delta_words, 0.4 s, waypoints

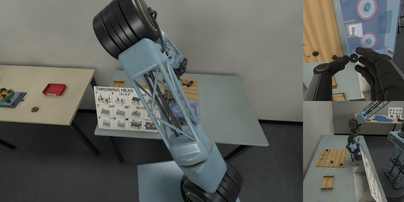R 134 742 617, 0 100 0, -28 0 -96, 26, tips 0 -24 176, 30 14 176, 0 25 178, -30 16 176. Base. Camera 1714, 0 79 62, 100 0 0

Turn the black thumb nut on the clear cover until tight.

R right 0 tipaway 0 open 10t500493500i500512502m500503500r500510502
